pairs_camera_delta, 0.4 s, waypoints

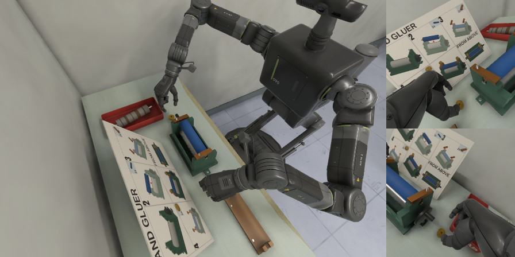R -105 -98 790, 11 72 69, -73 53 -43, 29, tips 15 16 124, 15 75 125, 6 44 74, -10 41 66, -21 39 60. L 62 184 596, -11 38 92, 96 -19 19, 25, tips 15 -19 124, 16 -73 125, 6 -44 74, -10 -40 66, -21 -39 59. Base. Camera 681, 2 -58 -82

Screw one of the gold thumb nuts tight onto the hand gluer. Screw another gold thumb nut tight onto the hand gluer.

R: position x=+0 y=+19 z=+27 rotation rx=+10.6 ry=-8.3 rz=+1.5 grip=+1 thumb thumb_x=+0 thumb_y=+0 thumb_z=+0 index index_x=+0 index_y=+3 index_z=+0 middle middle_x=+0 middle_y=-1 middle_z=+0 ring ring_x=+0 ring_y=-1 ring_z=+0 little little_x=+0 little_y=+0 little_z=+0 | L: position x=-1 y=+18 z=+26 rotation rx=-12.3 ry=+5.5 rz=+0.5 grip=+4 thumb thumb_x=-1 thumb_y=+2 thumb_z=+0 index index_x=-1 index_y=-4 index_z=+0 middle middle_x=+0 middle_y=+0 middle_z=+0 ring ring_x=+0 ring_y=+0 ring_z=+0 little little_x=+0 little_y=+1 little_z=+1 | base forward=+0 left=+0 turn_left=+0.0
